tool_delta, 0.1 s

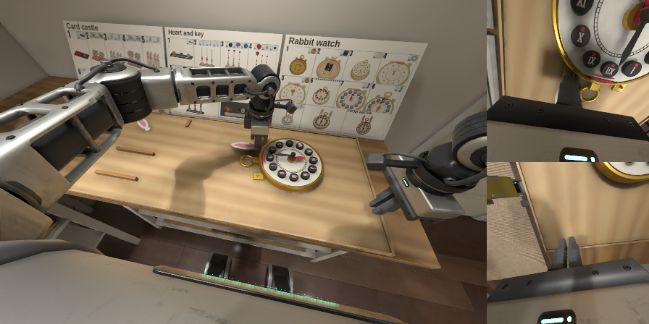R 301 349 137, 0 100 0, 9 0 100, 6. L 48 400 377, 0 100 0, -8 0 -100, 0. Base. Head 10 53. Camera 439, 0 80 60, 100 0 0

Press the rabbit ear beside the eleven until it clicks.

R500501500500500500502 L500500502500500500501 B500500500
